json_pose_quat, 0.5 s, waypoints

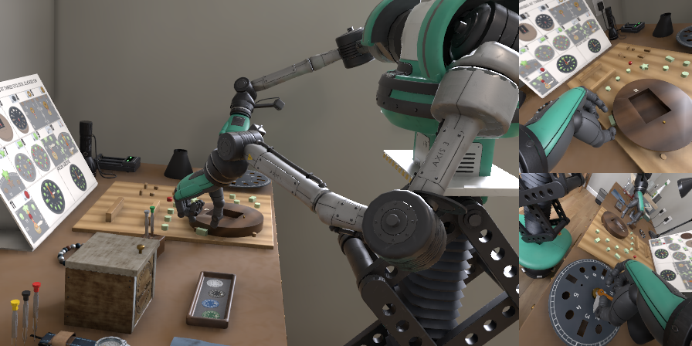R 371 -465 831, 1 1 -100, 16 99 1, 12, tips 18 28 106, 17 66 108, 6 44 74, -10 40 66, -22 39 59. L 434 -32 825, -14 -28 -95, -90 44 0, 20, tips 15 -23 124, 15 -72 126, 6 -44 74, -10 -40 66, -21 -39 60. Base. Camera 386 1011 1206, -5 -97 -26, -99 3 10
{"right": {"position": [0.371, -0.465, 0.831], "rotation": [0.005, 0.081, 0.997, 0.004], "gripper": 0.012, "thumb": [0.018, 0.028, 0.106], "index": [0.017, 0.066, 0.108], "middle": [0.006, 0.044, 0.074], "ring": [-0.010, 0.040, 0.066], "little": [-0.022, 0.039, 0.059]}, "left": {"position": [0.434, -0.032, 0.825], "rotation": [0.137, 0.523, -0.837, 0.082], "gripper": 0.020, "thumb": [0.015, -0.023, 0.124], "index": [0.015, -0.072, 0.126], "middle": [0.006, -0.044, 0.074], "ring": [-0.010, -0.040, 0.066], "little": [-0.021, -0.039, 0.060]}, "base": [0.000, 0.000, 0.000]}

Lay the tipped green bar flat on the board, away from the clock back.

{"right": {"little": [-0.021, 0.039, 0.059]}, "left": {"position": [0.430, -0.034, 0.813], "rotation": [0.136, 0.527, -0.835, 0.083], "gripper": 0.021, "middle": [0.006, -0.044, 0.073], "ring": [-0.010, -0.040, 0.065]}}
